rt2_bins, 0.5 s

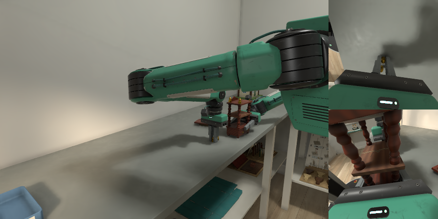R 467 -73 45, -17 95 -26, 98 17 0, 72. L 467 92 13, 0 0 -100, 98 18 0, 13. Base. Camera -189 743 371, 83 -50 -23, -52 -85 -3

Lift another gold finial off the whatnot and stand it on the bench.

0 128 128 128 128 128 128 112 128 128 145 128 128 128 195 128 128 128
